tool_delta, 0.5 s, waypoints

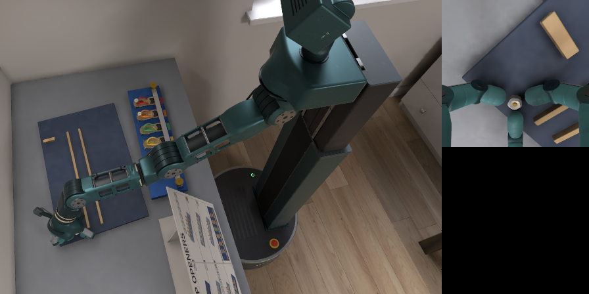R -371 1129 293, 0 100 0, 75 0 66, 25, tips 0 -21 136, 18 11 136, -18 10 136. Base. Camera 1135, 7 87 49, 100 -9 0

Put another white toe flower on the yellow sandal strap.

R500500502500500500485t500508500i493496500m507496500 B500500500
